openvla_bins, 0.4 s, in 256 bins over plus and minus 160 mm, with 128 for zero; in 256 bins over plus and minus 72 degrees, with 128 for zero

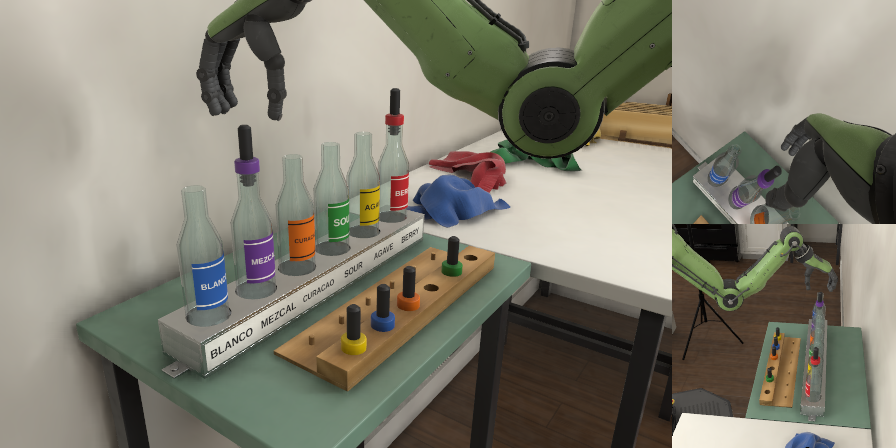R -105 -136 659, 1 92 38, -90 -16 41, 62, tips 15 8 124, 21 85 125, 4 85 125, -13 86 122. Base. Camera 1237, -1 -92 -38

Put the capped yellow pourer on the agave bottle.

178 162 97 128 119 124 169 128 128 128 128 128 128 128 128 128 128 128 128 128 128 128
